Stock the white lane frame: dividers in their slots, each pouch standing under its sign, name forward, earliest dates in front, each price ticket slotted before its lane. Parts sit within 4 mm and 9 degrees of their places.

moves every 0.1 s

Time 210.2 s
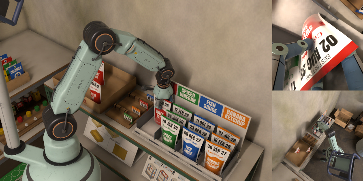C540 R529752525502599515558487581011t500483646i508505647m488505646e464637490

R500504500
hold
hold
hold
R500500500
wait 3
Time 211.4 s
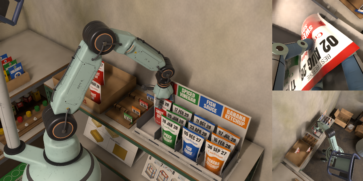C540 R529751526502599515558487581011t500483646i508505647m487505646e464636490

hold
hold
R500501500499501500500
R500503500
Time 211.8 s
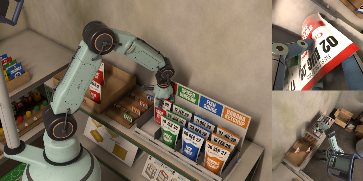C540 R529751526502599515558486580011t500483646i508505647m487505646e464636490

R500504501
R500504501
hold
R501501500
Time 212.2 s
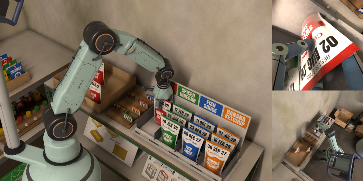C540 R529752526502599515558486580011t500483646i508505647m487505647e464637491

hold
hold
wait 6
Rt500501499i498499497m502501498
Rt500489501i512507500m490508500
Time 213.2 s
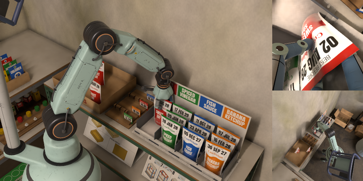C540 R529752526503599515558486580011t500482646i508505647m487506646e464637491

Rt500480500i524514500m481513500
Rt500480500i526514500m480512501
R500501500i518510500
Rt500495500m491507500
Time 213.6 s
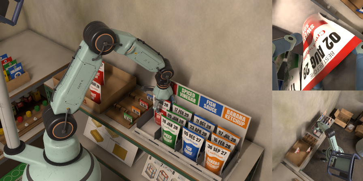C540 R528753526502599515558486580057t500461647i532519647m469516647e464637491

Rm493506500
R502499501i501500500m494506499
R502493501500499500500m495506499
R502485501
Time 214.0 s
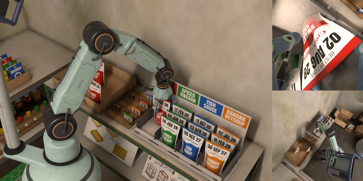C540 R528752526502599515559486580064t500460647i535520647m464518646e464637490

R502473502m498507500
R501463502
R495462502m500507500
R487469500
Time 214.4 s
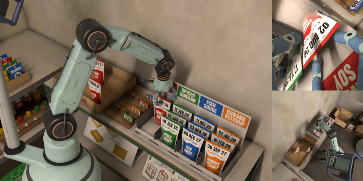C540 R528738526503599515559486580066t500460647i535520647m463520646e457632487

R472480497m501505500
R458490495499500500500m501499500
R448496493498501501500m502496501
R445499493497501501500
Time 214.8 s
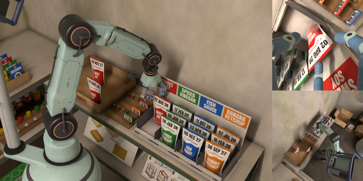C540 R511733524503599514559487580066t500460647i535520647m464523646e443626482

R445500497497501501500m501497500
R445501504497501501500m501498500
R448501513497502501500
R451501523497502502500
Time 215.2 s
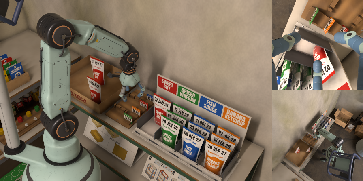C540 R488733526503599510561490579064t500460647i535520647m465520647e429622476

R453501530497501502500
R456501535497501502500
R457501537497502502500
R457501537497502501500
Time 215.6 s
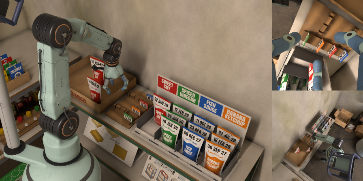C540 R468734540502600505563495578064t500460647i535520647m466520647e427622477

R457502536498502501500
R457502537498502502500
R460501534
R464501531499500501500
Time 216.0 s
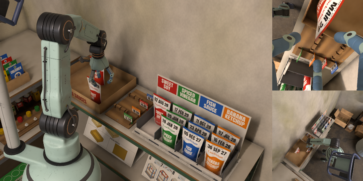C540 R450734555501600501565499576064t500460647i535520647m466520647e428624485

R474501523
R484501515
R492500507
hold
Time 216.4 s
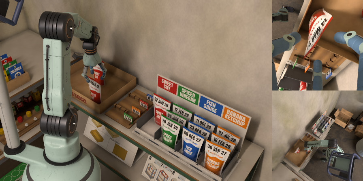C540 R442734562501600500564499576064t500460647i535520647m466520647e427625490

hold
hold
R500505500500501500500t500505500i495498500m505497500
R500512500
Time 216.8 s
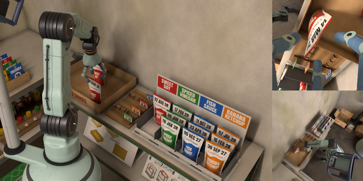C540 R442735562501600501565499576062t500461647i534519647m467519647e428625490

R500520500t500505500i495498500
R500527500501501500500t500505500i496497500m505497500
R500531500t500505500i496497500
R500530500t500505500i496497500m505497500
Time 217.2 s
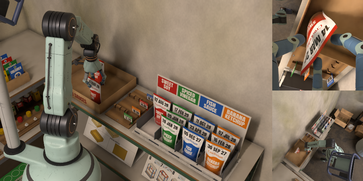C540 R442746562500600501566499575048t500468647i528516647m473516647e429628496

R500522500t500505500i496497500m505497500
R500514500t500505500i495497500m505497500
R500507499t500505500i495498500m505497500
Rt500505500i495498500m505497500
